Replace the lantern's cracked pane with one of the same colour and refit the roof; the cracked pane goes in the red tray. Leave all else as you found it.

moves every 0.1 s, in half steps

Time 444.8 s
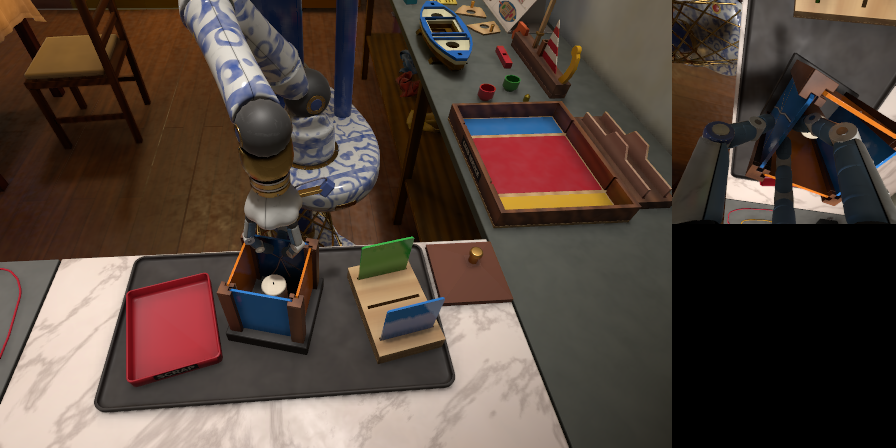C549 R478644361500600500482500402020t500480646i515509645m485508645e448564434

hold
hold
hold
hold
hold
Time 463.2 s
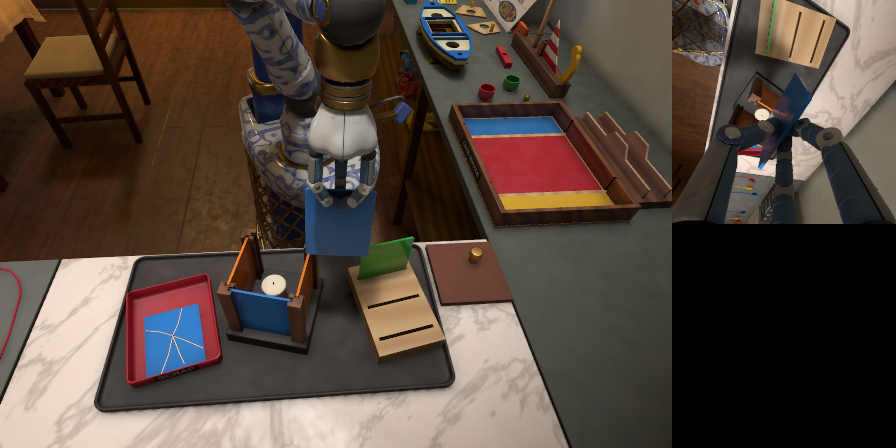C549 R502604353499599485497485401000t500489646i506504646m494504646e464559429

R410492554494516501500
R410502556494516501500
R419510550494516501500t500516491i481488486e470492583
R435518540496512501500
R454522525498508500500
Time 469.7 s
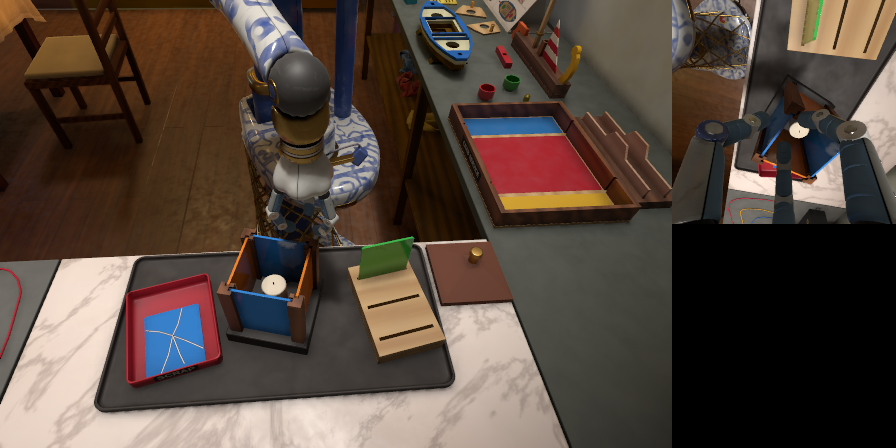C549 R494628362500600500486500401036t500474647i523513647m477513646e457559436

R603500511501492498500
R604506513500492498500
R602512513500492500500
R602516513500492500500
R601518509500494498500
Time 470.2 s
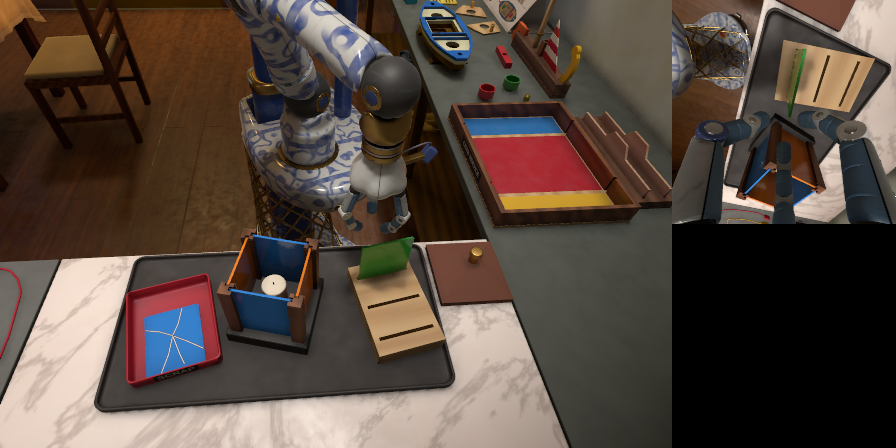C549 R522631366500600500493500400036t500474647i523513647m477513646e467560427

R601520511500494498500
R599524512500492498500
R601526511500492498500
R601528511500492498500
R599532512500492498500
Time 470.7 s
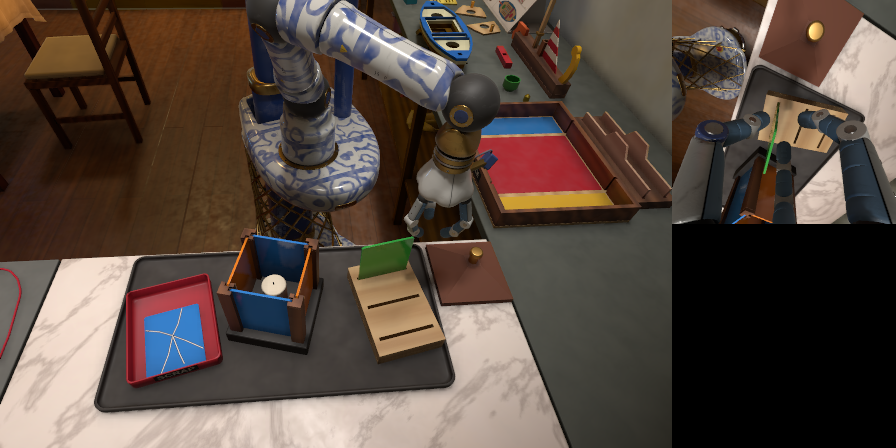C549 R547637368500600501500501400036t500474647i523513647m477513646e480565414

R597534512500492498500
R595538511500494498500
R587540511498494500500
R574540507498494500500
R553532506500496498500
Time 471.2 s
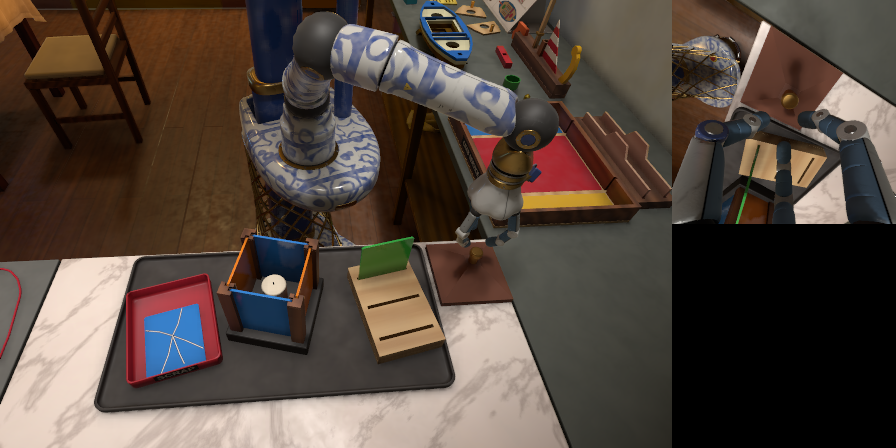C549 R572649371499600501506501400036t500474647i523513647m477513646e498574404

R530520503
R513508501500498498500
hold
hold
hold
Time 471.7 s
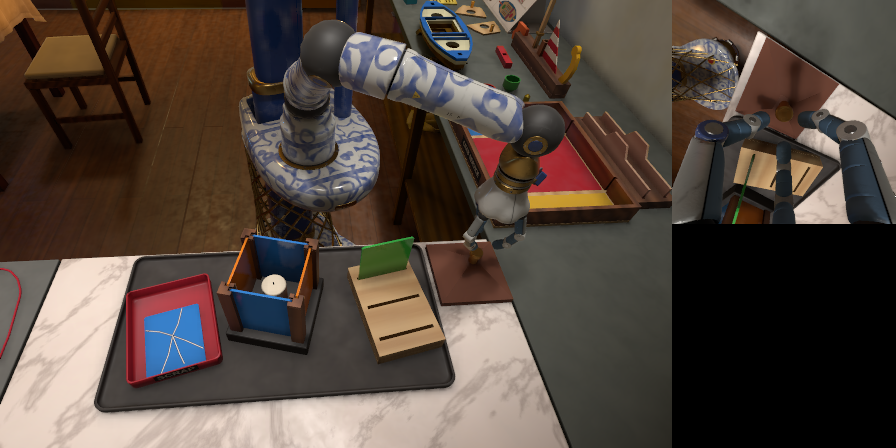C549 R575651372500600501507501400036t500474647i523513647m477513646e501577402

hold
R500510500
R500520498
R498528499
R498534500
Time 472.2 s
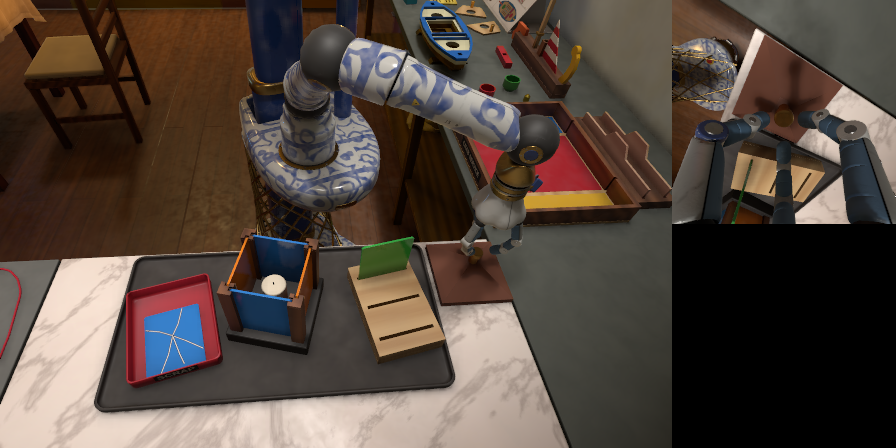C549 R575655371500600501507501400036t500474647i523513647m477513646e501578401

R498538500e494516485
R500536498e493522479
R500530498498500499500e494518483
R498524500
R498512500
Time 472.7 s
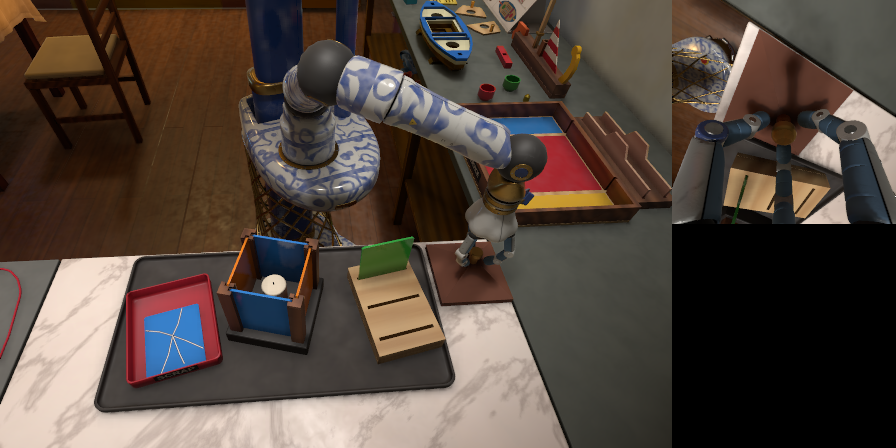C549 R574664371500600500507500400036t500474647i523513647m477513646e500582398

hold
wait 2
Rt500505500i496498500m504498500
hold
Rt500505500i496498500m504498500
Rt500505500i496498500m504498500
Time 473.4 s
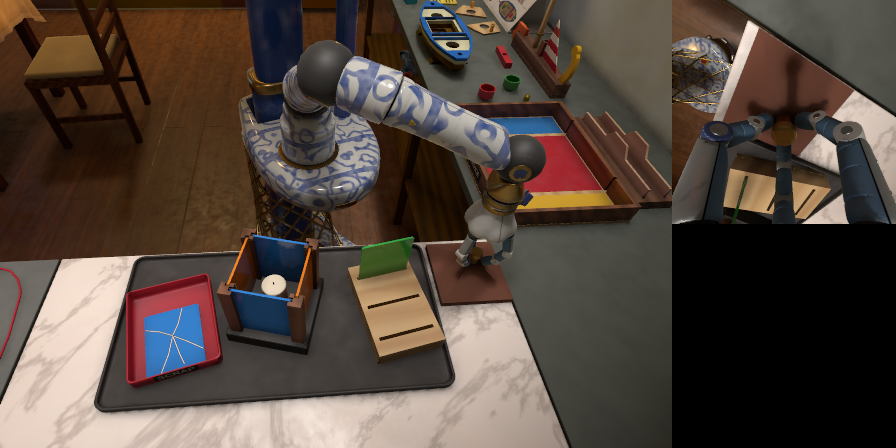C549 R574664371500600500507499400028t500479647i519511647m481511646e499582397

Rt500505500i496498500m504498500
Rt500505500i496498500m504498500
Rt500501500i496497500m504498500
Rt500499500i495497500m504498500
Ri500500499m504497500
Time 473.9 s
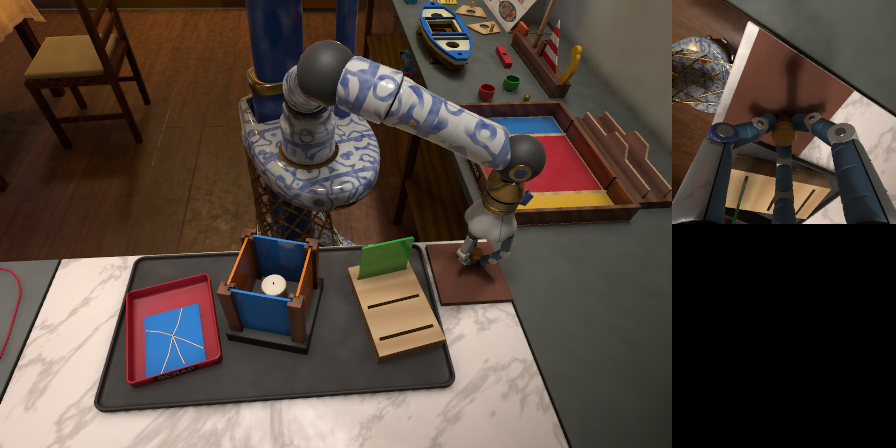C549 R574664371500600500507499400019t500481647i515509647m486508647e499582397

R500500500i500500499m504497500
Rm504497500
Rt500502499i499499499m501499499
Rt500507497i491495496m508496495
Rt500510496i487493494m512493493
R500492500t500511495i486492493m513492492
R500478500t500511495i486492493m514492492
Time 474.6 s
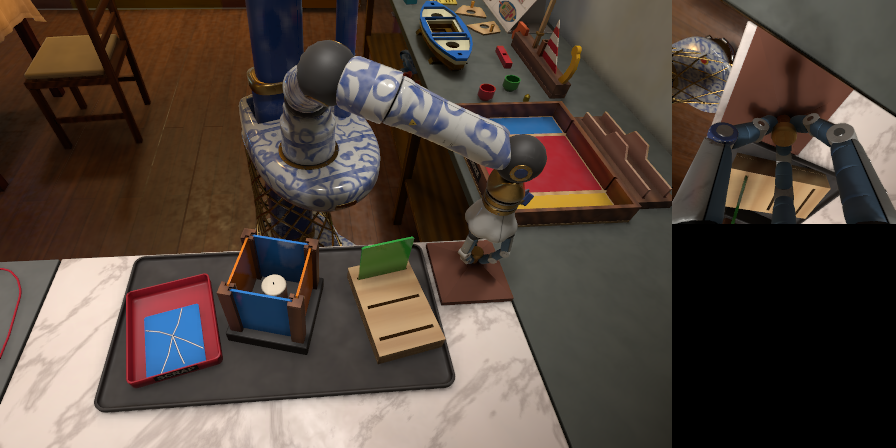C549 R574663371500600500507500400014t500484646i514508646m489506646e499582398

R498456500
R496432499
R493412497500504502500t500511495i485491491m515492491
R489400498500506502500t500513494i483490489m517490489
R480394494500506500500t500514493i481489488m519489487
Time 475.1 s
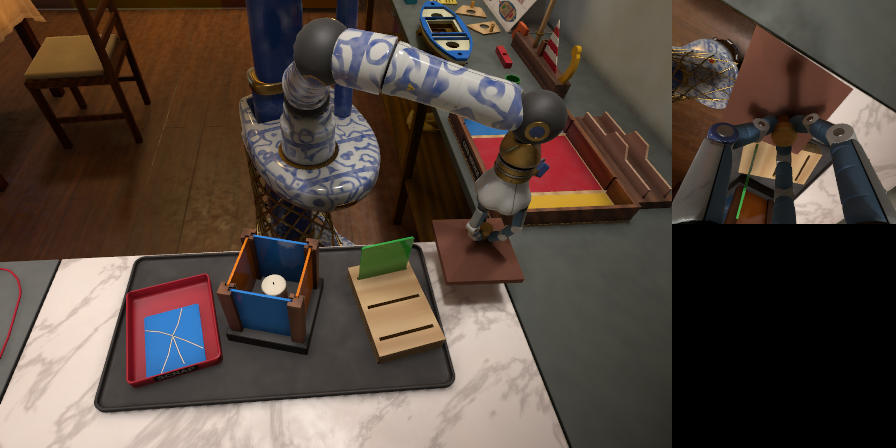C549 R573644371500600500505500400013t500484646i513508646m490506646e498576402

R467396491500506500500
R454400488500506500500
R443406487500506502500
R430418483500506502500
R419428480500506502500
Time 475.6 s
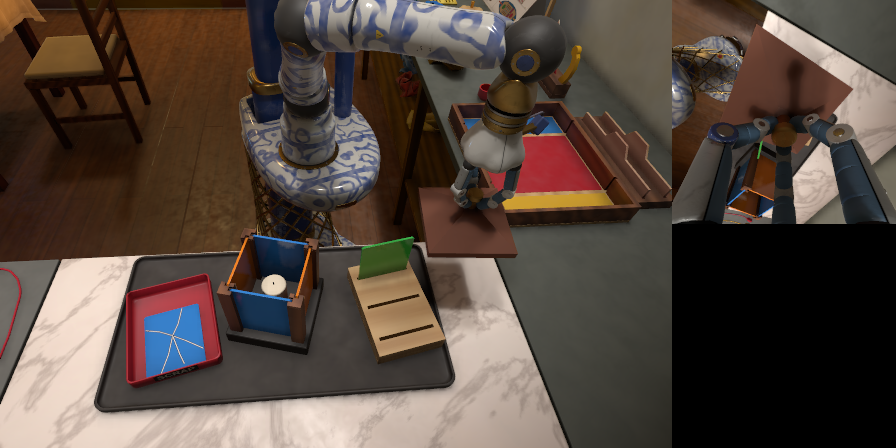C549 R557617367500600499499499400012t500484646i513508646m490506646e491568410

R411440478500506502500
R406454475500506500500
R399464474500506500500
R393472474500506502500
R393482474500506502500
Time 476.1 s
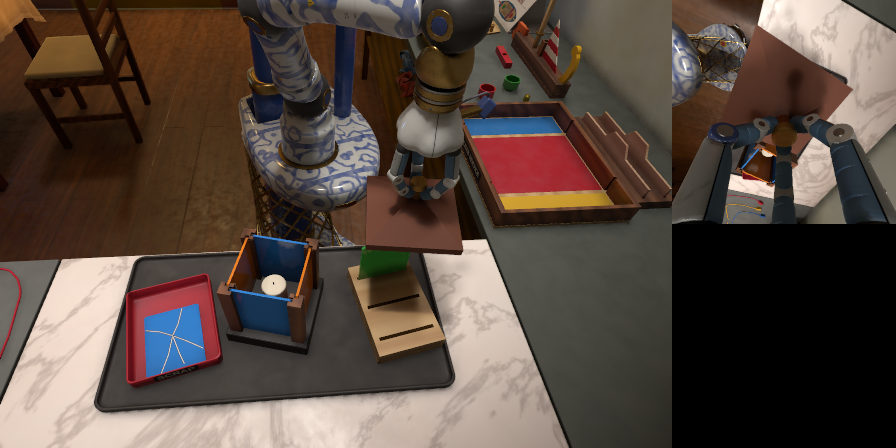C549 R531606360500600500493500400012t500484646i513508646m490506646e477563417

R393490474500506502500
R391498474500506502500i481489488m518490488
R393504474500506502500
R395510473500506502500
R395514473500508502500
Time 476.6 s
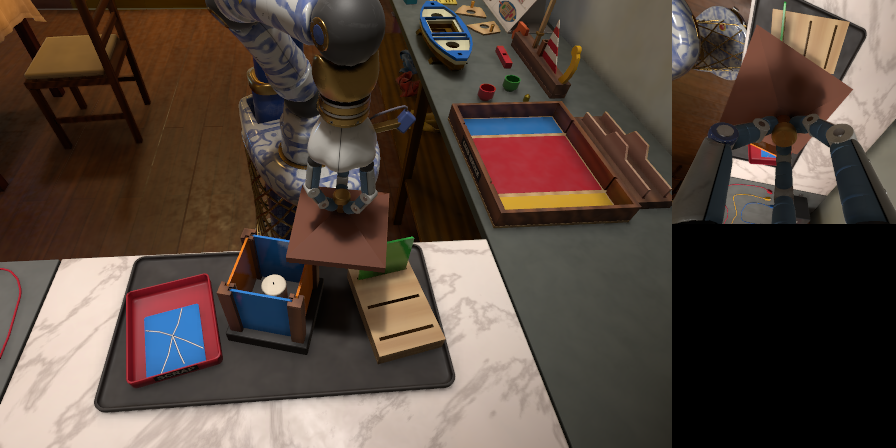C549 R501607353500600500488500401012t500484646i513508646m490506646e463564421

R396520475e464508513
R398526475500506500500
R411530478500506500500
R428532484500506502500
R455532490
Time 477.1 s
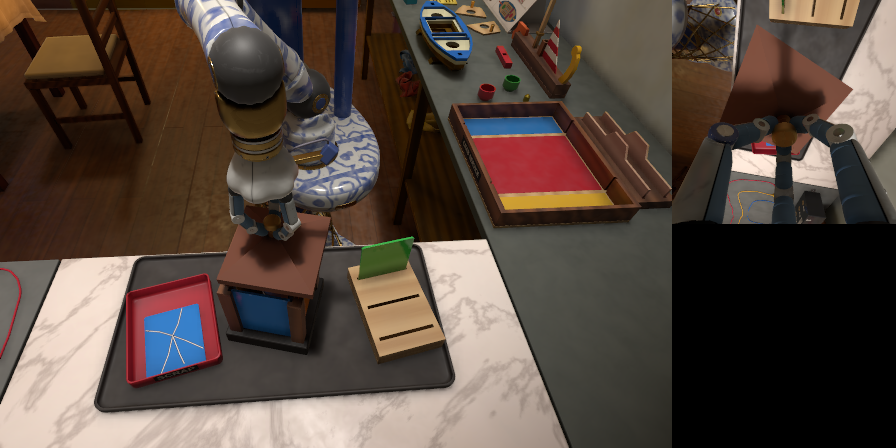C549 R479615348500600500483500402012t500484646i513508646m490506646e453567423

R478526495
R494516499
R500504500
hold
hold
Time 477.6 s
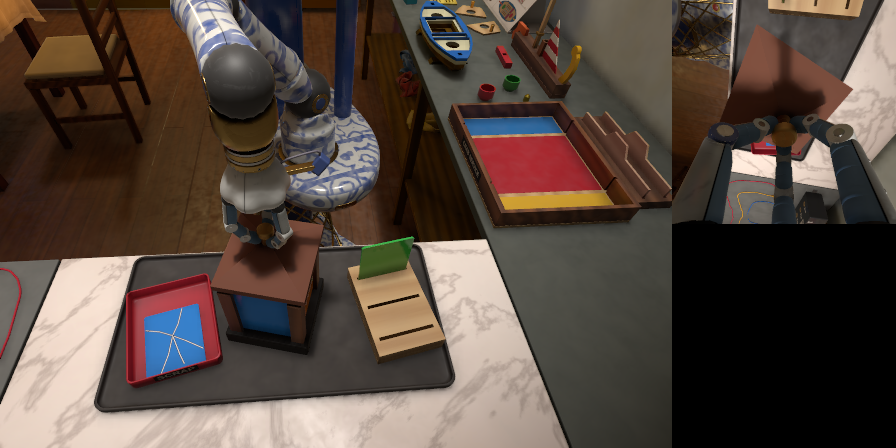C549 R476619347500600500482500402012t500484646i513508646m490506646e451568423

R500504502496500501500
R499510502494500501500
R499512502494500501500
R498512500494500501500
R500512502
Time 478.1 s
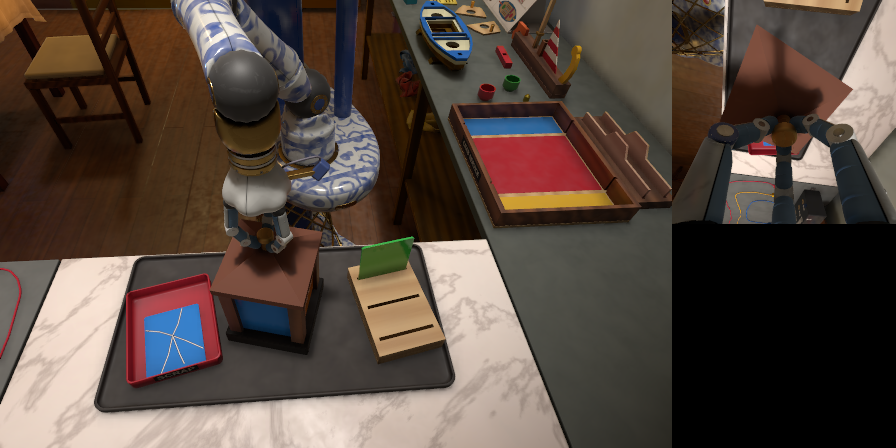C549 R476622347498600496482495402012t500484646i513508646m490506646e450567426

R500512502
R500512500
R500510500
R500504500i480489487m518491488
hold
hold
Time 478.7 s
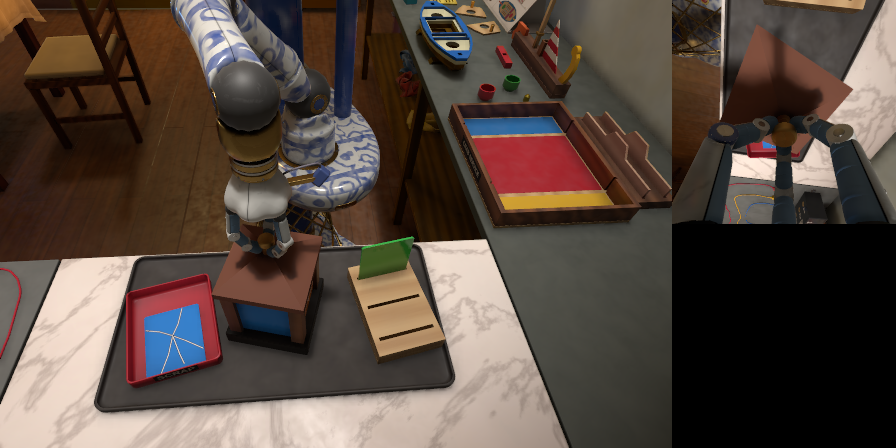C549 R476625347498600495482495402012t500484646i513508646m490506646e450567426

R500500500t500510495i485491491m514493492
Rt500503499i495497498m505498498
Rt500499500i501500500m499500500
Rt500499500i501501500m499501500
Rt500498500i501501500m499501500
Rt500498500i502501500m498501500
Rt500494500i505503500m494504500
Rt500488500i510505500m487508500
Rt500484500i514508500m483510500
Rt500485500i514507500m484509500
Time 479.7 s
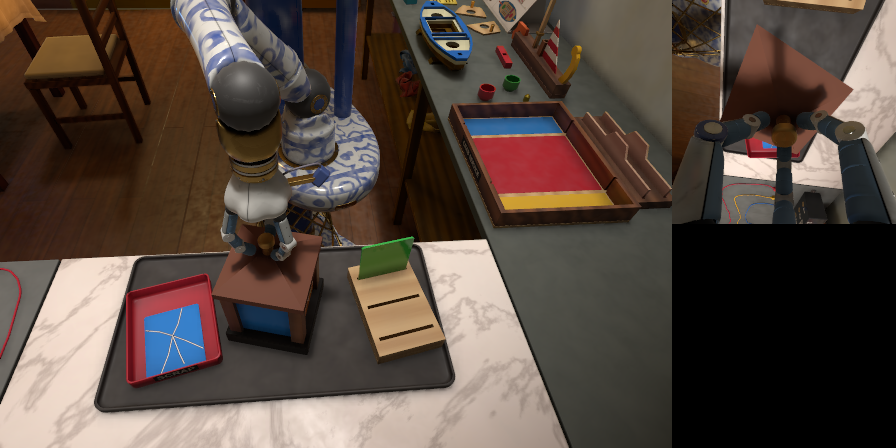C549 R476625347498600496482495402038t500471646i523514646m478513646e450567426

Ri510505500
hold
R500498500
R500488500
R500472500
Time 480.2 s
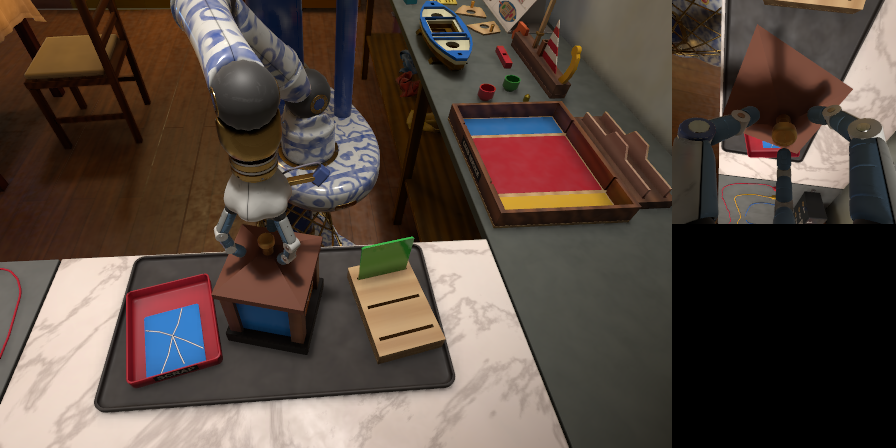C549 R476625347498600496482495402060t500462646i533519646m468519646e450567426

R500446502
R502428508
R502432536
R501444567
R502460590
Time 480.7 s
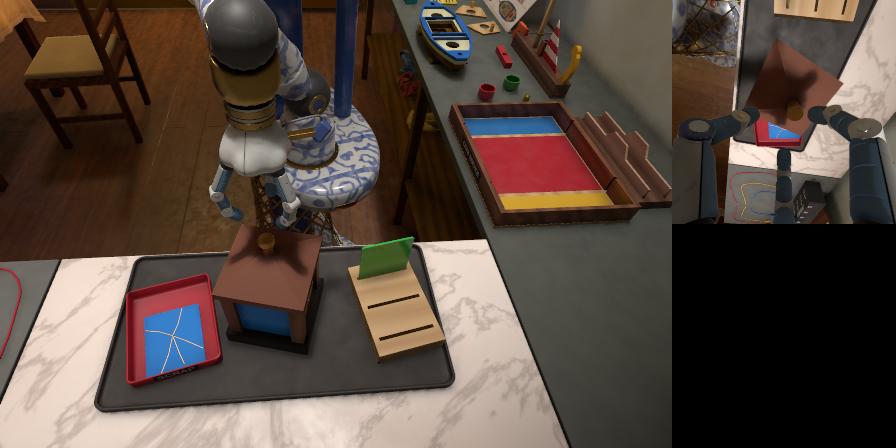C549 R476608355498600495482495402060t500462646i533519646m467519646e453561434

R504474598
R504484596e505474593
R504486585e493488578
R500490562
R501494539
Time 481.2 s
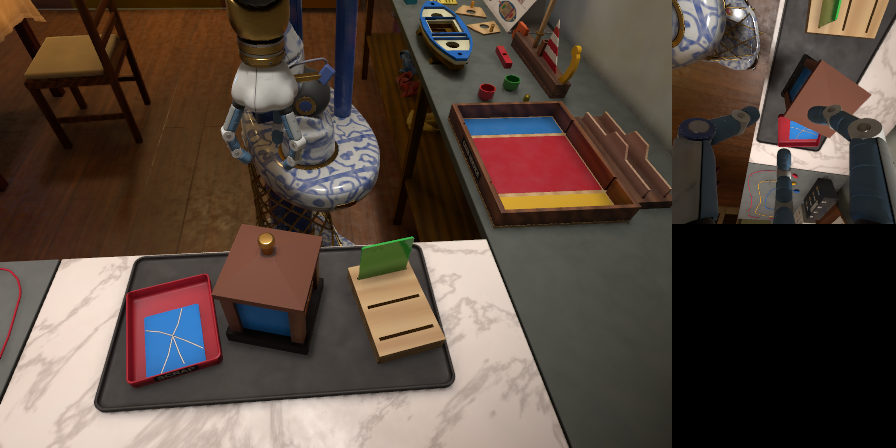C549 R477603376498600494482494402060t500462646i533519646m467519646e453556457

R500498516
hold
R500500500
hold
hold
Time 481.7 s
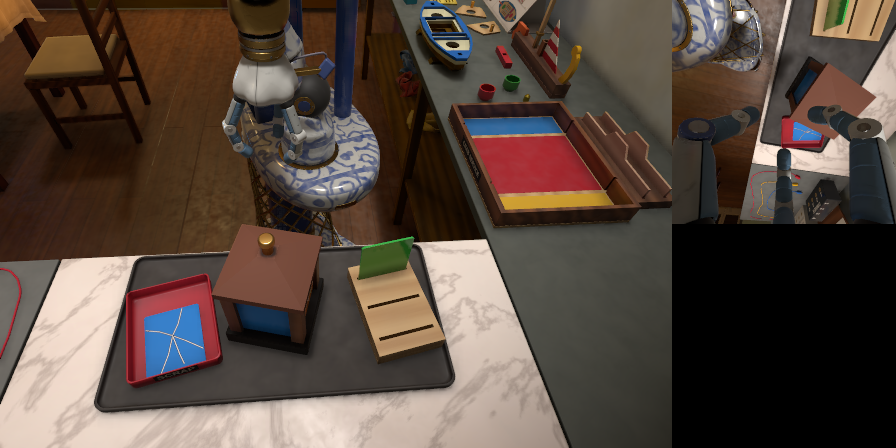C549 R477603380498600495482495402060t500462646i533519646m467519646e453556458

hold
hold
hold
hold
hold
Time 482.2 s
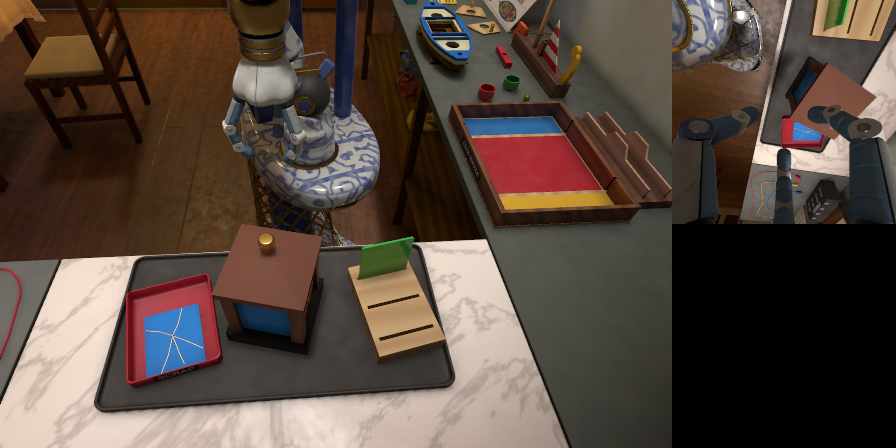C549 R477603380498600495482495402060t500462646i533519646m467519646e453556458

done
